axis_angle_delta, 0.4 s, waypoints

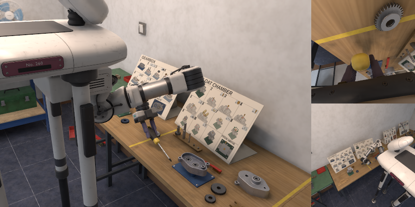R 520 38 59, -1 -63 -78, 100 -1 0, 32. Base. Camera -163 -848 753, 56 71 -43, 80 -60 6

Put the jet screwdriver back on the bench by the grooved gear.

position: 0.0 0.9 -4.0; rotation: -1.00 -0.02 -0.01 1.6; gripper: 2.7
base: 0.0 0.0 0.0
